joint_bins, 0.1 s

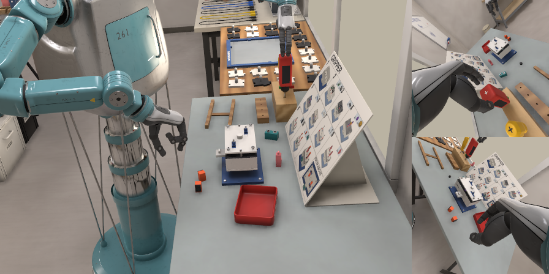R joints 44 68 -56 115 79 -49 -16, 410 -247 992, 0 0 -100, 57 82 0, 17, tips 15 24 124, 15 69 125, 7 44 74. L joints 36 61 -25 95 92 -75 -45, 457 349 1048, 0 0 -100, -49 87 0, 56, tips 15 -11 124, 24 -82 126, 7 -82 125. Torso joints 411. Base. Camera 1039 -1012 1599, -49 71 -51, 85 52 -9

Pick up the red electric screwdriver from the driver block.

128 128 128 128 128 128 128 47 128 128 128 128 128 128 128 128 128 128 128 128 128 128 128 128 148 128 128 128 128 128 128 128 128 128 128 128 128 128
